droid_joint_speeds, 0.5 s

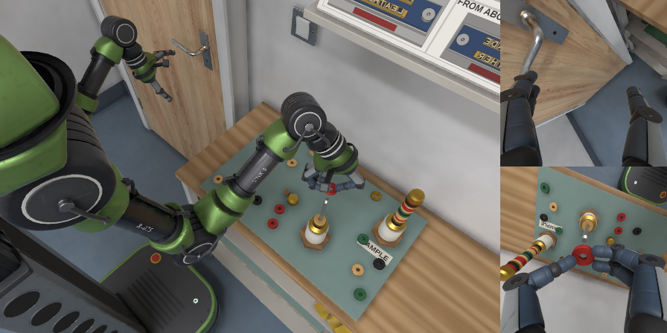R joints 15 12 122 -34 -99 -145, 494 -402 1075, 4 -8 -100, -41 91 -9, 20, tips 0 -18 129, 12 19 131, -12 18 131. L joints 9 0 121 18 -116 28, 530 258 997, 64 10 -76, -61 -53 -59, 126, tips 0 75 145, 12 -74 147, -12 -74 147. Torso joints 702. Base. Camera 80 -552 1775, 39 39 -83, 68 -73 -2

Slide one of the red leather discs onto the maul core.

[0.04, -0.11, -0.02, 0.04, 0.14, 0.07, 0.96, 0.000, 0.000, 0.000, 0.000, 0.000, 0.000, 0.000, 0.000, 0.000, 0.00, 0.00, 0.00, 0.00, 0.00, 0.00, 0.00, 0.000, 0.000, 0.000, 0.000, 0.000, 0.000, 0.000, 0.000, 0.000, 0.000, 0.000, 0.000, 0.000]
